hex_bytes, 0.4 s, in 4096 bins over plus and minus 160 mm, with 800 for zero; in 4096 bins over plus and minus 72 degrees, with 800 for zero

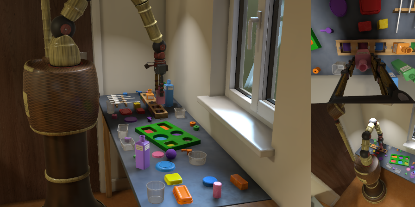R 26 728 2402, 2 100 0, -28 0 96, 47. Camera 1633, 0 32 95, 100 0 0

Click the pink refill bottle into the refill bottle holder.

8FF7F38657FF7FD828BA7
